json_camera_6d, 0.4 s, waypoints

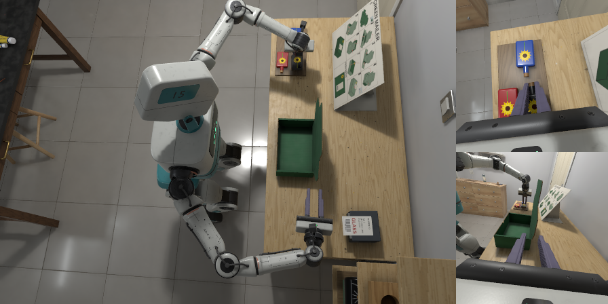R 337 160 1430, 15 -78 60, 99 8 -15, 33. L 337 -489 1782, 13 -11 99, 99 2 -13, 16. Base. Camera 1606, -11 -31 -94
{"right": {"position": [0.337, 0.160, 1.430], "rotation": [-0.068, -0.616, -0.785, 0.986, 0.081, -0.148], "gripper": 0.033}, "left": {"position": [0.337, -0.489, 1.782], "rotation": [0.009, -0.994, -0.107, 0.992, 0.023, -0.128], "gripper": 0.016}, "base": [0.000, 0.000, 0.000]}

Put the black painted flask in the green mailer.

{"right": {"position": [0.337, 0.160, 1.429], "rotation": [-0.069, -0.616, -0.785, 0.986, 0.080, -0.149], "gripper": 0.033}, "left": {"position": [0.329, -0.455, 1.705], "rotation": [0.164, -0.982, -0.090, 0.971, 0.177, -0.163], "gripper": 0.000}, "base": [0.000, 0.000, 0.000]}
